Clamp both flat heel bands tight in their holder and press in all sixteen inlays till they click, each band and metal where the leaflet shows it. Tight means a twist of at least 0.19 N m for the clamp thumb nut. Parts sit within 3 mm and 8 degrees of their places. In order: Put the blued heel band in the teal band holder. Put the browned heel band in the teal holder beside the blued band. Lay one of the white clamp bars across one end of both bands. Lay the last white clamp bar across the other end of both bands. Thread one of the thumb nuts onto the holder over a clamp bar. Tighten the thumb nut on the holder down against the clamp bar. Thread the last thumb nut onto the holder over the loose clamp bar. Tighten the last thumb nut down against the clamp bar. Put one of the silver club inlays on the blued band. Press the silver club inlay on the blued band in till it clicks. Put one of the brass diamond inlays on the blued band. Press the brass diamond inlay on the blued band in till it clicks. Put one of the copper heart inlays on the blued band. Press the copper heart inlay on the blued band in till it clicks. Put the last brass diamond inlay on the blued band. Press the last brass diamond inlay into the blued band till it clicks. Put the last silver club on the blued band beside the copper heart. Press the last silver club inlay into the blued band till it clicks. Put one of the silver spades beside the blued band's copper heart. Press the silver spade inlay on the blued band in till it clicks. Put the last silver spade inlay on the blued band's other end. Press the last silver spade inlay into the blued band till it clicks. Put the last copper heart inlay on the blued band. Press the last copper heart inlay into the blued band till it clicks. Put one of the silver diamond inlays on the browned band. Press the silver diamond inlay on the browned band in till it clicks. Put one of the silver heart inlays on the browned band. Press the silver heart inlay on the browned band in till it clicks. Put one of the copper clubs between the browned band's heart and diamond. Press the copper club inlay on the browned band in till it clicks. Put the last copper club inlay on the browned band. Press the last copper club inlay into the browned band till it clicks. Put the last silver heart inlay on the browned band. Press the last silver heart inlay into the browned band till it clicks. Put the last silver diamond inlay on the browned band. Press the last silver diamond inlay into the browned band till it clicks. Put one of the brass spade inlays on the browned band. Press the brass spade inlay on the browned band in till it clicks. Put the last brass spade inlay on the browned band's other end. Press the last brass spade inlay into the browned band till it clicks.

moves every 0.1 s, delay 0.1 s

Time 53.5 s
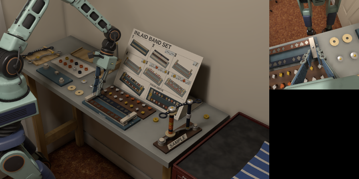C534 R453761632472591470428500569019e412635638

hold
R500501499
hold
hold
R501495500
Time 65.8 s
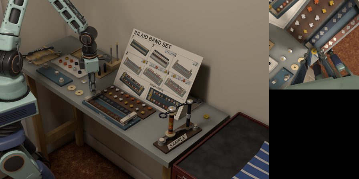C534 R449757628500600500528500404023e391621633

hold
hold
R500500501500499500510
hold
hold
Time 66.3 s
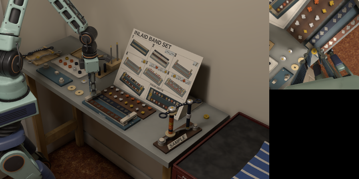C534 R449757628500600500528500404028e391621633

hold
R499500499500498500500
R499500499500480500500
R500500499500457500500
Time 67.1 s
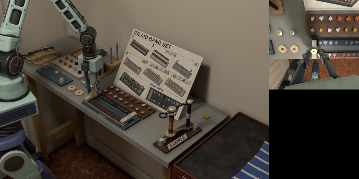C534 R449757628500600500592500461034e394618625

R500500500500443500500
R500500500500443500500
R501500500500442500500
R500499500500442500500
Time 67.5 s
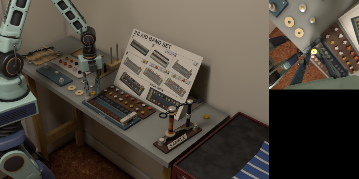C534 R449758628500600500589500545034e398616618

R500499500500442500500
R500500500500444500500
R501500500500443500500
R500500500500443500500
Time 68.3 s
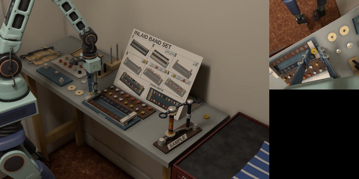C534 R449758628500600500438500578034e404615606

R500500500499443500500
R500500500500443500500
R500500500500443500500
R500500500500443500500
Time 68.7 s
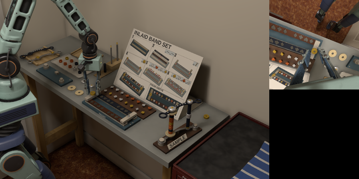C534 R449757628500600500400500503034e406615601

R500500500500443500500
R500500500500442500500
R500501500500443500500
R500501500500443500500
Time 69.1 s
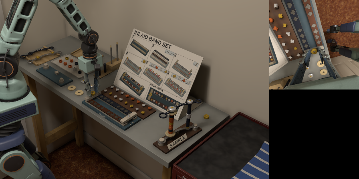C534 R449757628500600500435500424034e409615596

R500500500500443500500
R500500500500444499500
R500500500500443499500
R500500500499445500500
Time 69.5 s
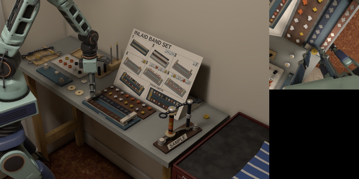C534 R449758628500600501516501401034e412616590

R500500500499463500500
R500500500500486500500
hold
hold
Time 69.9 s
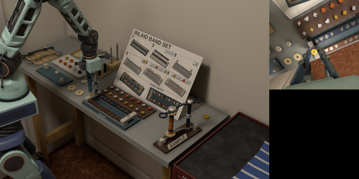C534 R449757628500600500558500418034e415617586

R500501500500501500481
hold
R500500500500500500500
hold
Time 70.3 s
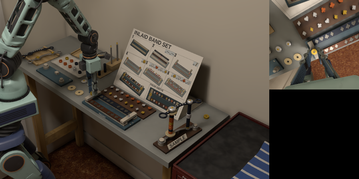C534 R449758628500600500557500418024e415618586

R500500500500501500500
R500500500500518500500
R500499500500540500500
R500499500501552500500
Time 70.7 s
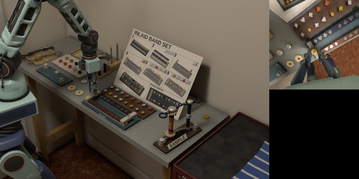C534 R449758628500600500540500408024e414617587

R500499500501554500500
R500499500500553500500
R500499500500554500500
R500499501501555500500
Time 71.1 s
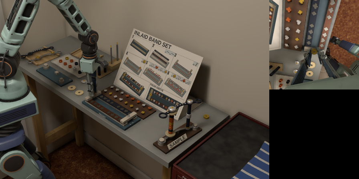C534 R449758628500600500470500405024e411616593

R500499501501553500500
R500499501501553500500
R500499501500553500500
R500499501500554500500
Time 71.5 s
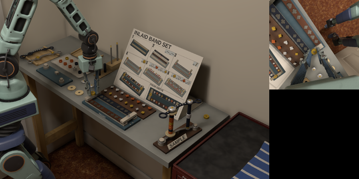C534 R449758628500600500406500467024e409615598

R500499501501554499500
R501499501501554499500
R501499501500554500500
R501499501500553500500
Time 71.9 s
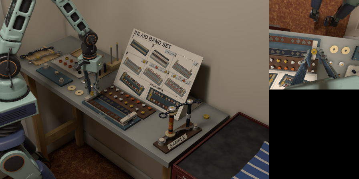C534 R448758628500600500412500547024e406615603

R501499501501554500500
R501499501501554500500
R501499501501554500500
R501498501501553500500
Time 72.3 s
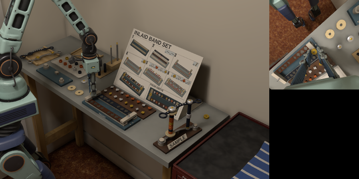C534 R448758628500600500475500597024e404615608

R501498500500554500500
R501498500500554500500e492501514
R501498500501554499500
R501498500500554499500
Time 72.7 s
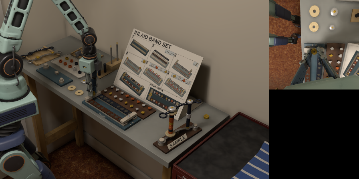C534 R448758628499600500554500584024e401615613

R501498500500554500500
R501498500500553500500
R500498500500553500500
R500498499500553500500
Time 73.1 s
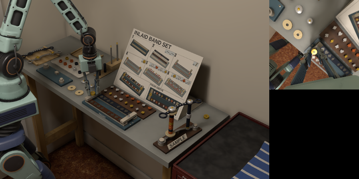C534 R449758628500600500598500517024e398616619

R500498499500553500500
R500498499500554500500
R500498499500554501500
R499498500500553501500
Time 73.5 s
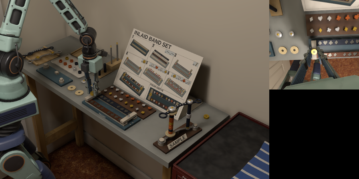C534 R449758628500600501580500440024e395618625

R499498500500553500500
R499498500500536500500
R499498500500514500500
hold
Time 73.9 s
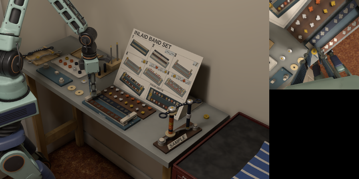C534 R449758628501600501529500404024e392621632

hold
R499498500500499500510
R499498500500499500509
hold
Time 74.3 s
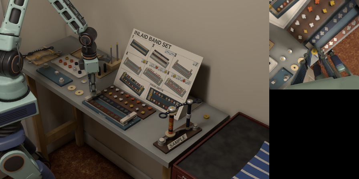C534 R449758628501600501529500404027e392621632

hold
R500501499499491501500
R500501499499469500500
R501500500500450500500
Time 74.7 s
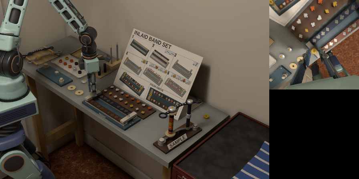C534 R449758627500600500541500409033e392621632

R500500500500443500500
R500500500500443499500
R500500500500442500500
R500499500500442500500
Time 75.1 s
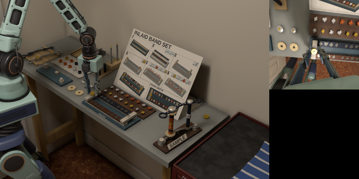C534 R449758628500600500596500472033e395618624

R501499500500444500500
R500500500500444500500
R500500500500442500500
R500500500500443500500
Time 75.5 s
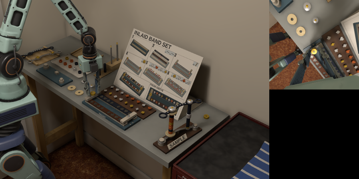C534 R449758628500600500583500555033e399616617

R500500500500443499500
R500500500500443499500
R500500500500442500500
R500500500499442500500
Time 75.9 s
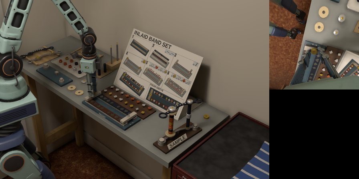C534 R449758628501600500510499600033e401615611

R500500500499444500500
R500500500500443500500
R500500500500442500500
R500500500499443500500
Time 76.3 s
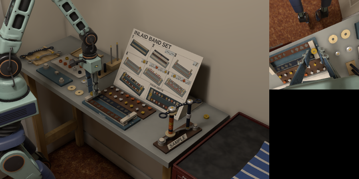C534 R449758628500600501430500571033e404615606

R500500500499443500500
R500500500500443500500
R500500500500444500500
R500501500500443500500
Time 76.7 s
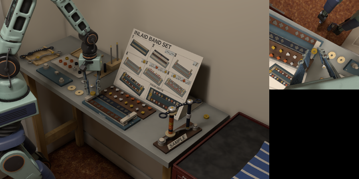C534 R449758628500600500400500491033e407615601

R500501500499443500500
R500500500499443500500
R500500500500443500500
R500500500500443500500
